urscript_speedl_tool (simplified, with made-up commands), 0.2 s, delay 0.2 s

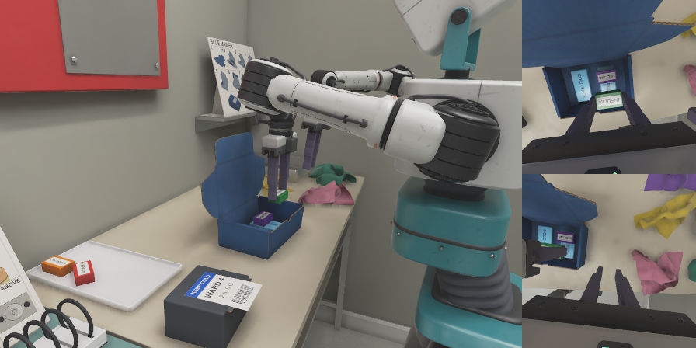R 160 255 1054, -10 99 4, 47 0 88, 30. L 57 306 921, 0 100 0, 47 0 89, 59. Base. Camera 429, 1 27 96, 100 -3 0

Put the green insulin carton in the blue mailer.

right: speedl(in_tool([0.000, 0.000, 0.000, 0.00, 0.00, 0.00]), a=5)
right: rq_move(195)
left: speedl(in_tool([-0.002, 0.000, 0.153, 0.00, 0.00, 0.00]), a=5)
left: rq_move(150)
set_base([0.000, 0.000, 0.00])
